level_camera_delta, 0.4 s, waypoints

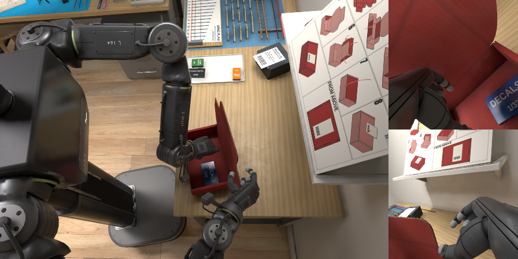R 60 671 182, -10 57 81, 98 -11 19, 19, tips 13 17 104, 13 61 105, 5 37 62, -8 34 56, -18 33 50. L -41 817 295, -5 97 23, -95 2 -30, 45, tips 13 0 105, 13 -79 105, 5 -36 62, -8 -34 55, -18 -34 49. Base. Camera 1723, -9 90 43, 99 10 0

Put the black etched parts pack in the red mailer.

R500500501500500500501t500499500i500500500m500500500r500500500l500500500 L471495654495459494501t500500500m500500500r500500500l500500500 B500500500
